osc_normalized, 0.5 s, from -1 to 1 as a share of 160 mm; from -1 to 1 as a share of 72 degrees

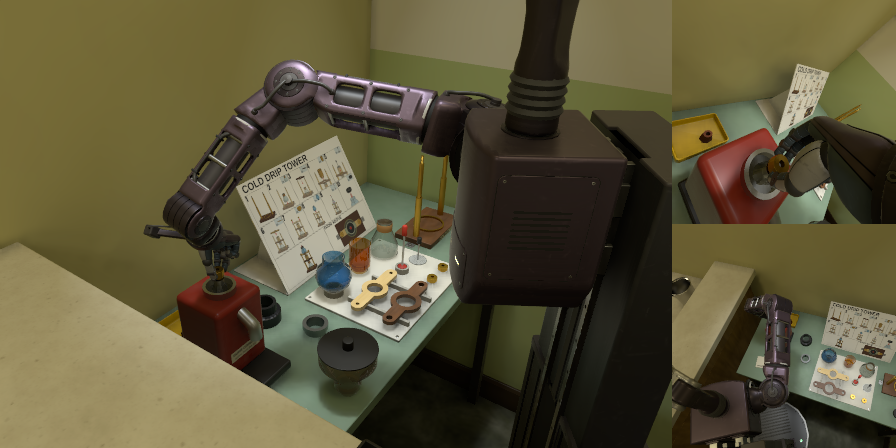R 530 -213 248, 0 0 -100, -16 -99 0, 18, tips 12 23 104, 20 53 105, 5 53 105, -9 36 47, -18 35 42. Base. Camera 245 653 860, 6 -86 -50, -100 -6 0

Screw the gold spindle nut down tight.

[-0.002, -0.004, 0.004, -0.003, 0.002, -0.107, 0.94, -0.004, -0.033, 0.008, 0.006, 0.017, 0.009, 0.000, 0.031, 0.016, 0.000, 0.000, 0.000, 0.000, 0.000, 0.000, 0.000, 0.000, 0.000]
